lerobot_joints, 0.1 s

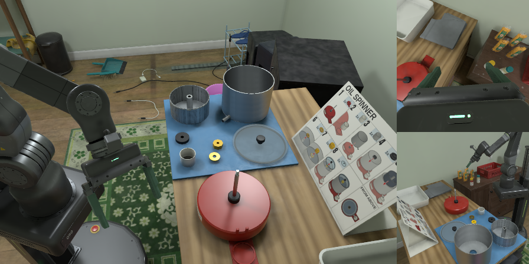R joints -13 0 122 -50 43 -102, 431 -76 1153, 49 -42 -77, -55 -83 10, 110. Torso joints 505. Base. Camera 667 -347 1688, -22 68 -70, 95 31 -1
{"j1.pos": -12.9, "j2.pos": 0.4, "j3.pos": 122.1, "j4.pos": -49.6, "j5.pos": 42.5, "j6.pos": -102.4, "grip.pos": 100, "t1.pos": 504.9, "forward.pos": 0.0, "left.pos": 0.0, "turn_left.pos": 0.0}

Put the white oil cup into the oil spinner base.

{"j1.pos": -13.0, "j2.pos": 0.0, "j3.pos": 122.3, "j4.pos": -49.5, "j5.pos": 42.7, "j6.pos": -102.5, "grip.pos": 100, "t1.pos": 504.9, "forward.pos": 18.1, "left.pos": 8.9, "turn_left.pos": 0.0}
